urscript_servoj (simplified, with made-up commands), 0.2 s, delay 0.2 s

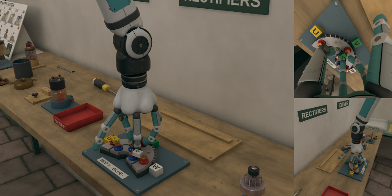R joints 3 39 120 4 21 78, 492 -18 876, -1 3 -100, 7 -100 -3, 29, tips 0 -23 147, 103 -33 137, 13 18 147, -13 18 146, -101 -33 138. Torso joints 778. Camera 98 -645 1309, 52 76 -40, 81 -59 -5
servoj([0.0597, 0.6888, 2.0903, 0.0748, 0.3748, 1.3683])
rq_move(208)
set_thumb([0.000, -0.023, 0.147])
set_index([0.103, -0.033, 0.137])
set_middle([0.013, 0.018, 0.147])
set_ring([-0.013, 0.018, 0.146])
set_little([-0.101, -0.033, 0.138])
set_torso([0.778])

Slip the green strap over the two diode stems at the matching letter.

servoj([0.0601, 0.6665, 2.0981, 0.0721, 0.3892, 1.3708])
rq_move(207)
set_thumb([0.000, -0.024, 0.147])
set_index([0.112, -0.036, 0.130])
set_little([-0.113, -0.037, 0.129])
